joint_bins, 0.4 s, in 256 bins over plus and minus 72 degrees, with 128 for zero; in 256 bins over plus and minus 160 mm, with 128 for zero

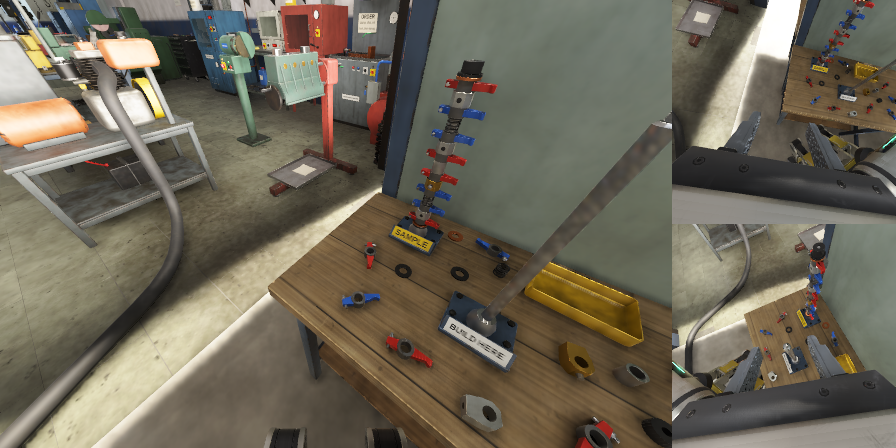R joints 152 76 -87 105 -53 103 8, 302 -298 481, 49 42 -76, 65 -76 0, 64. L joints 33 126 10 105 151 -83 164, 299 301 479, 49 -42 -77, -64 -77 1, 64. Torso joints 307. Base. Head 0 42. Camera 124 0 447, 75 0 -67, 0 -100 0

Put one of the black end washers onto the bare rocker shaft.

128 128 128 128 128 128 128 147 127 128 128 128 128 128 128 147 128 127 128 116 128 128
